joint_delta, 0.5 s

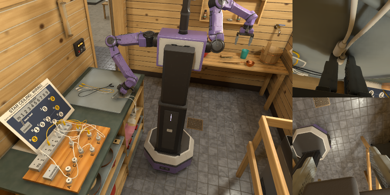R joints 156 -15 -54 116 52 -77 -43, 348 -473 360, 0 0 -100, 0 -100 0, 94. L joints 105 98 -53 126 -51 101 6, -187 463 26, -22 65 -73, -95 -32 0, 16. Torso joints 837. Base. Camera -1363 -88 1023, 76 19 -62, 25 -97 1

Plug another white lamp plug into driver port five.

R501500500500500500500500 L499502499497494497501484
